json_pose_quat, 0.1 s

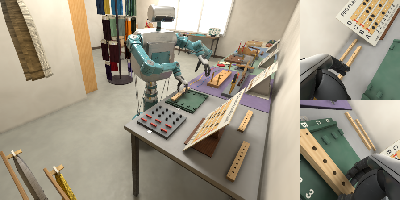R 417 30 30, 8 -19 -98, 94 35 1, 27, tips 15 27 124, 24 69 125, 6 69 125. L 459 180 192, 0 0 -100, -100 0 0, 96, tips 15 12 123, 21 -106 124, 4 -106 125. Base. Camera 1218 -803 595, -72 47 -50, 53 85 4
{"right": {"position": [0.417, 0.030, 0.030], "rotation": [0.091, 0.566, 0.818, -0.056], "gripper": 0.027, "thumb": [0.015, 0.027, 0.124], "index": [0.024, 0.069, 0.125], "middle": [0.006, 0.069, 0.125]}, "left": {"position": [0.459, 0.180, 0.192], "rotation": [0.000, 0.707, -0.707, 0.000], "gripper": 0.096, "thumb": [0.015, 0.012, 0.123], "index": [0.021, -0.106, 0.124], "middle": [0.004, -0.106, 0.125]}, "base": [0.000, 0.000, 0.000]}

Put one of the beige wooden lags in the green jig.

{"right": {"position": [0.417, 0.030, 0.024], "rotation": [0.090, 0.572, 0.814, -0.054], "gripper": 0.012, "thumb": [0.016, 0.043, 0.120], "index": [0.023, 0.060, 0.123], "middle": [0.006, 0.062, 0.122]}}
